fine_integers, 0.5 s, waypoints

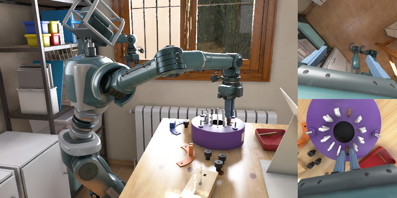R 425 -476 123, -1 -1 -100, 95 30 -1, 12. L 384 324 186, 0 0 -100, 0 -100 0, 110. Base. Camera -310 -1176 465, 46 85 -27, 88 -48 -3
42472,-47564,12268,-18587,-25323,229,1212,38440,32441,18624,-31415,-12,-7,11000,0,0,0

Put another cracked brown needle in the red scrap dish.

42428,-47473,10813,-18590,-25316,227,12,38448,32454,18614,-31377,-12,-4,11000,-13,-5,-1
